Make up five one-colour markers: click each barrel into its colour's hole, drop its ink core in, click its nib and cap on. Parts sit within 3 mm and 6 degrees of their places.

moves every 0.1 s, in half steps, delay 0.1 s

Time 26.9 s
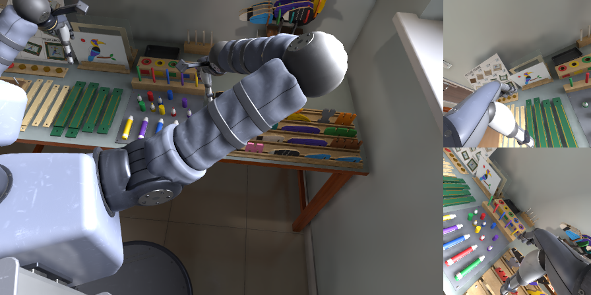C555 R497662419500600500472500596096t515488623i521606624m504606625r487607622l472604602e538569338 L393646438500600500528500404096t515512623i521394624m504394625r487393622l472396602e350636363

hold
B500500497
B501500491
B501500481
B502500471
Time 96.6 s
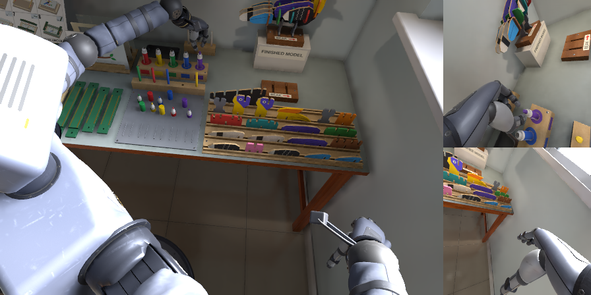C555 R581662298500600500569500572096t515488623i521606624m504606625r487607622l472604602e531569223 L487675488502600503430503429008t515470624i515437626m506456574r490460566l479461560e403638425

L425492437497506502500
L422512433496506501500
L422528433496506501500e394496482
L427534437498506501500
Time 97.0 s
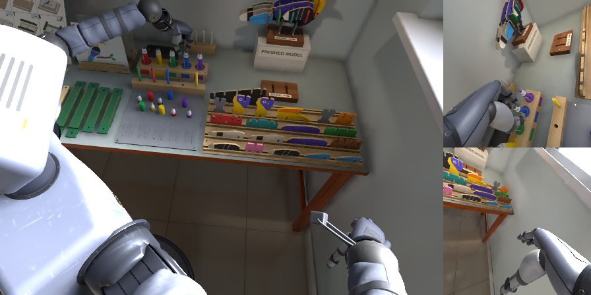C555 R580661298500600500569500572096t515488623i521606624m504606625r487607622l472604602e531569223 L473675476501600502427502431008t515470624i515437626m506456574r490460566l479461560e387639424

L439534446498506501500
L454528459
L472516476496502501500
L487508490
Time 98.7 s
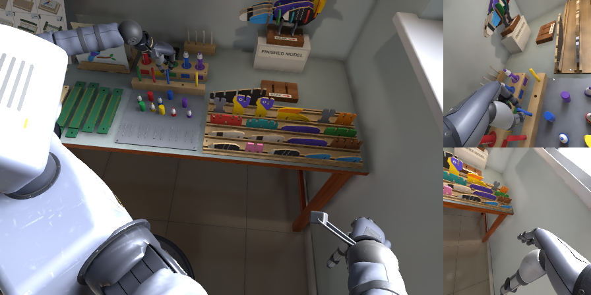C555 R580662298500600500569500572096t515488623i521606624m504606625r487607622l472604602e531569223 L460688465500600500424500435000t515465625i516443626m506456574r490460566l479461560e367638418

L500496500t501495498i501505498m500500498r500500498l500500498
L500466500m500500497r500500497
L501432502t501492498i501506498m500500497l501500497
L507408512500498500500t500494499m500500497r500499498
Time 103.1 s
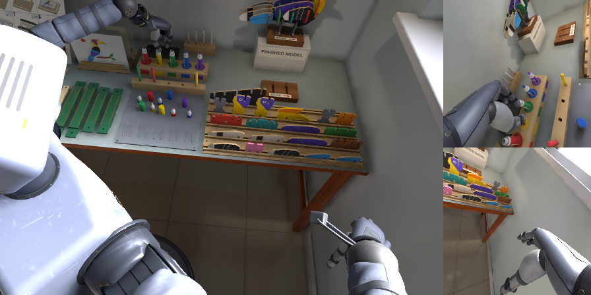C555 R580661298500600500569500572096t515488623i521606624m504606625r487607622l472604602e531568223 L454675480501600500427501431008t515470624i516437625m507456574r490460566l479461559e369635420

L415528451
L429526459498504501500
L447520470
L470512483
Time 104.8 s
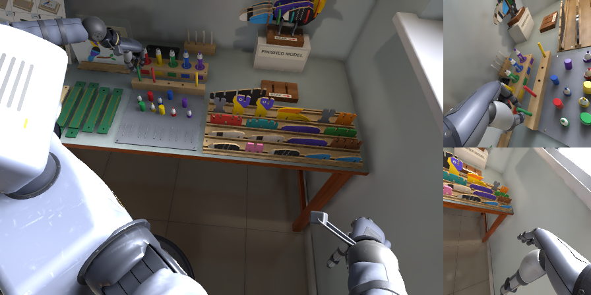C555 R580661298500600500569500572096t515488623i521606624m504606625r487607622l472604602e531568223 L432688467500600500424500435001t515466624i516442626m507456574r490460566l479461560e347624409

L500494500t500499499i500502499
L500466500t501496498i501504498m500500498r500500498l500500498
L500434500m500500497r500500497
L505410504t501494499i501505499m500500497l500500497
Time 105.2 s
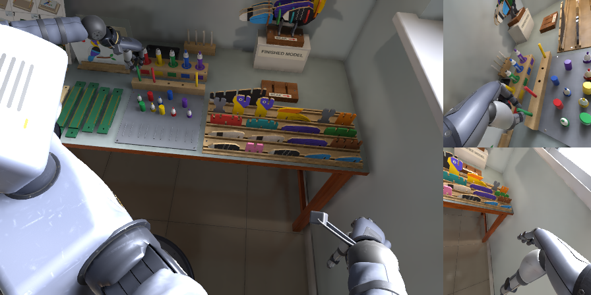C555 R580662298500600500569500572096t515488623i521606624m504606625r487607622l472604602e531568223 L432683467500600500424500435000t515465624i516444625m507456573r490460565l479460559e347622408

L513400510498498501500m500500497r500499497
L529406525
L549420541499496498500i500506498m500500498r500499498l500499498e561530541
L565444556499494498500
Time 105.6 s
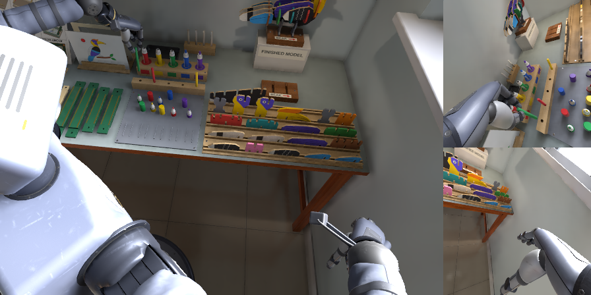C555 R580661298500600500569500572096t515488623i521606624m504606625r487607622l472604602e531568223 L435666470500600500425500434000t515464624i516444626m507456570r490459562l479460556e350624411

L575466566500494500500
L579490568501494502500
L579504568503494500500
L566514558502494499500
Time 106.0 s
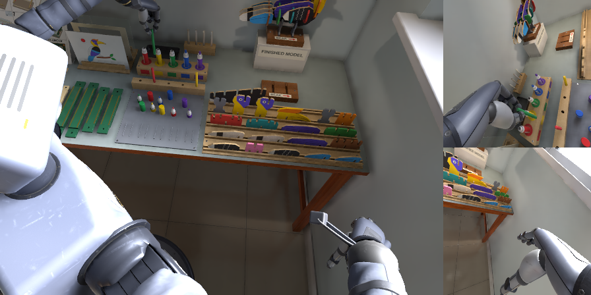C555 R580662298500600500569500572096t515488623i521606624m504606625r487607622l472604602e531568223 L452657485500600499428500431000t515464624i516444626m507456569r490459561l478459555e376632423

L551516544502494499500
L528512527
L512506513
hold
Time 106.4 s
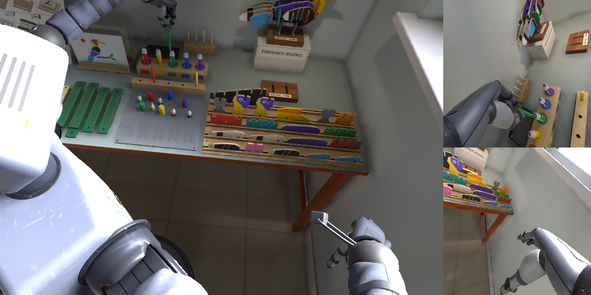C555 R580662298500600500569500572096t515488623i521606624m504606625r487607622l472604602e531568223 L461660493501600499430500429000t515464624i516444626m507456569r490459561l478459555e387633425

L501500502
hold
hold
hold
L500506500502500499500
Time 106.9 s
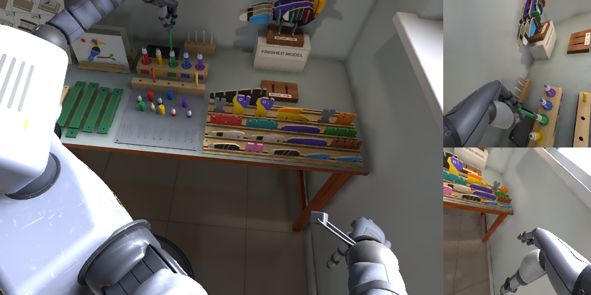C555 R580662298500600500569500572096t515488623i521606624m504606625r487607622l472604602e531568223 L462660493501600500430501428000t515464624i516444626m507456569r490459561l478459555e387633425

L500512500502500496500
L500518500
L500526500
L500550500
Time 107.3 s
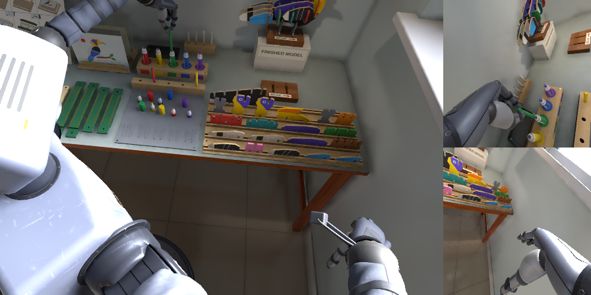C555 R580662298500600500569500572096t515488623i521606624m504606625r487607622l472604602e531568223 L462663493503600501430502428000t515464624i516444626m507456569r490459561l478459555e386634425

L500576500
L500590500
L500586500t500496499i501504499e494522492
L499556498t500499500i500501500e496514495
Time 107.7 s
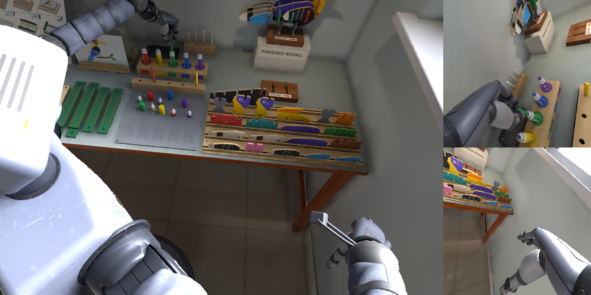C555 R580662298500600500569500572096t515488623i521606624m504606625r487607622l472604602e531568223 L462679493503600500430502429000t515464624i516444626m507456569r490459561l478459555e385640423

Re501506494 L499522498t500501500i500499500
Lt500502500i499498500
Lt500503500i499497500
Lt500504500i499496500
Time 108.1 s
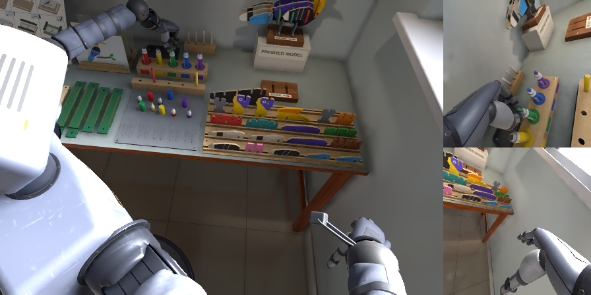C555 R580662298500600500569500572096t515488623i521606624m504606625r487607622l472604602e531569222 L462684493503600501430502428002t515466625i516442626m507456569r490459561l478459555e384642422

Li499494500m500500502r500500502l500500502
Lm500501503r500501503l501501503
Lm500501504
L500494500m500500502r500500502l501501503
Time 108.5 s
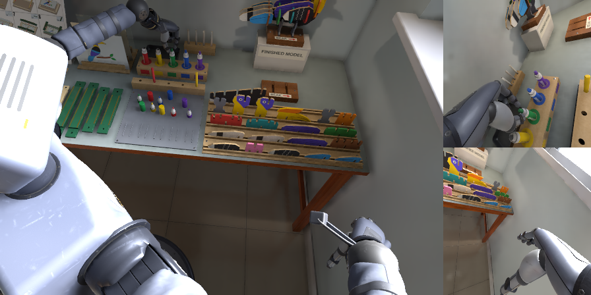C555 R580662298500600500569500572096t515488623i521606624m504606625r487607622l472604602e531569222 L462684493503600501430502428007t515469625i515437626m507457571r490460563l478460557e384642422

L505468496m500500502r500500502
L510442487r500500502
L531442464
L551458439500498503500m499500501
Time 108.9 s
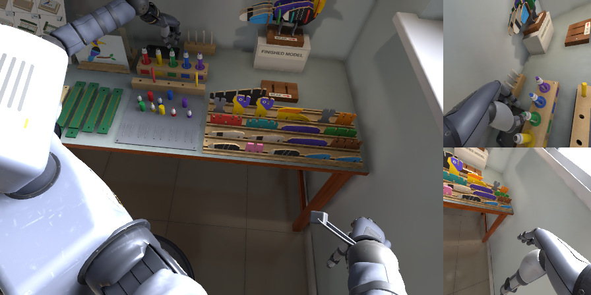C555 R580661298500600500569500572096t515488623i521606624m504606625r487607622l472604602e531569222 L465675490503600501430503428008t515470625i515436626m507457573r490460566l479461559e384639423

L565484423
L571506421500500503500
L568526421e527514499
L565532426
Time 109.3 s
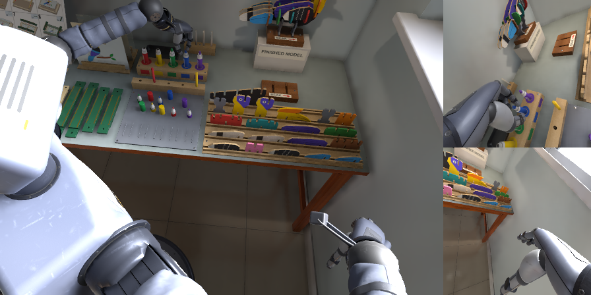C555 R580662298500600500569500572096t515488623i521606624m504606625r487607622l472604602e531569222 L478674475501600501431501428008t515470625i515436626m506457574r490460566l479461559e388641423

L551534441498500501500
L537534457
L521524474
L509512488
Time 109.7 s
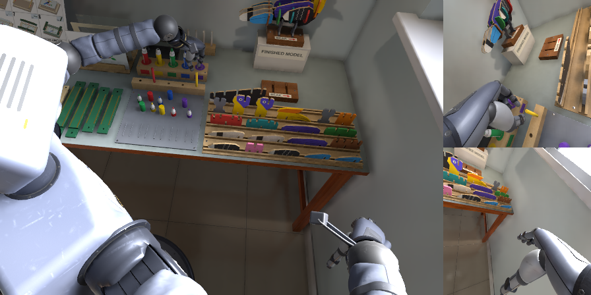C555 R580662298500600500569500572096t515488623i521606624m504606625r487607622l472604602e531569222 L487681464500600500431500428008t515470625i515436626m506457574r490460566l479461559e394644423

hold
hold
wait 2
L500500500501500502500
hold
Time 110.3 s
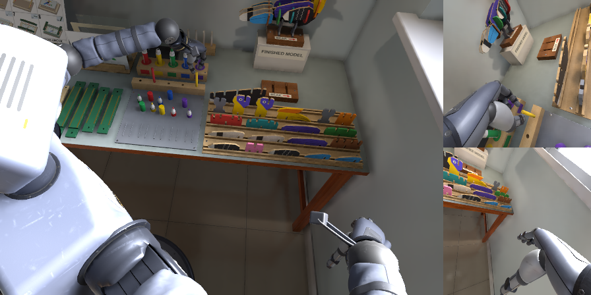C555 R580662298500600500569500572096t515488623i521606624m504606625r487607622l472604602e531569222 L488682463500600500431500428008t515470625i515436626m506457574r490460566l479461559e394645422

hold
hold
L500522500
L500540500t500495500i501506500
